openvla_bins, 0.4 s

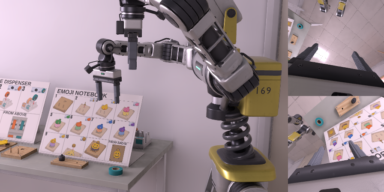R -142 11 1811, 3 97 26, -79 -14 60, 79. L -33 -94 1265, -2 98 20, 6 20 -98, 110. Base. Camera 1400, 2 -98 -20

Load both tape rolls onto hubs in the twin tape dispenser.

145 189 93 164 103 100 183 128 128 128 128 128 128 255 128 128 128
